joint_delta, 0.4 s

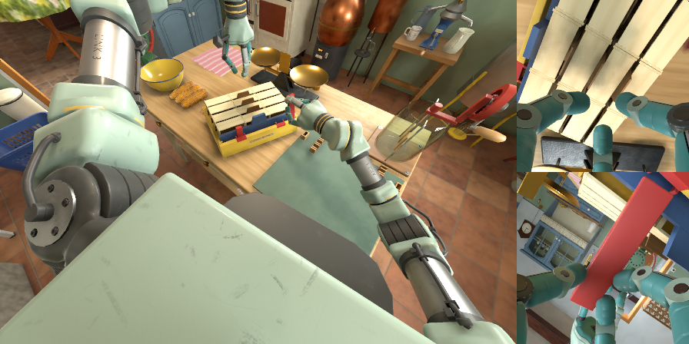R joints 49 3 -56 88 -147 39 77, 582 218 1000, 46 86 -23, -89 46 -6, 24, tips 0 -25 146, 14 11 144, -14 11 144. L joints 114 46 -119 65 -104 105 98, 578 423 1062, 0 -1 -100, -46 89 -1, 27, tips 0 21 147, 19 -11 147, -19 -11 146. Torso joints 384. Base. Head 32 59. Camera 84 39 1403, 43 27 -86, 53 -85 0

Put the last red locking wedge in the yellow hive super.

R421417544418480316520485t500509497i497495498m503495498 L500499500500500500501501t500500500i500500500m500500500 B500500500 E500500
